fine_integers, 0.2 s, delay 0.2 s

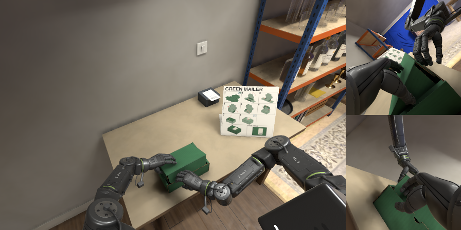R 469 27 868, 56 31 -77, 67 37 64, 27, tips 12 20 104, 17 59 105, 3 59 105, -10 58 102, -25 59 92. L 560 44 888, -4 -47 -88, 8 88 -47, 71, tips 10 0 104, 18 -84 105, 4 -84 105, -11 -85 103, -23 -84 88. Base. Camera 106 198 1672, 66 -31 -68, -48 -87 -8
46867,2653,86844,13488,22991,8385,2656,1232,1954,10433,1741,5864,10517,303,5874,10516,-1018,5837,10184,-2496,5928,9177,55961,4383,88847,-1292,-30231,7622,7127,1016,-17,10403,1769,-8415,10525,354,-8393,10522,-1071,-8460,10255,-2344,-8352,8818,0,0,0

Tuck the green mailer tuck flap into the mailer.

46756,2647,86313,13519,23021,8369,2676,1243,1956,10432,1739,5866,10515,294,5893,10511,-1040,6079,10226,-2645,6091,9189,55747,4105,87381,-1980,-30541,5790,8042,801,1586,9905,1875,-8361,10561,326,-8403,10521,-1067,-8476,10252,-2336,-8366,8824,-1,4,1
